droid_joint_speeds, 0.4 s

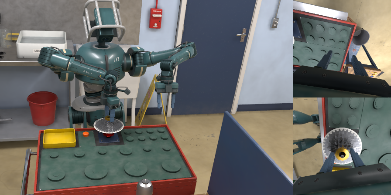R joints 120 22 -114 98 117 -75 149, 439 -63 1082, 1 0 -100, 99 15 1, 49. L joints 128 52 -116 110 102 -77 43, 468 226 1126, 26 -4 -97, 18 98 1, 61. Torso joints 438. Base. Camera 1816 -495 1898, -82 37 -43, 37 92 9

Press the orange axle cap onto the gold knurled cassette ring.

[0.02, 0.10, 0.17, 0.00, 0.02, -0.20, -0.98, 0.56, 0.00, 0.00, 0.00, 0.00, 0.00, 0.00, 0.00, 0.45, 0.000, 0.000, 0.000, 0.000]
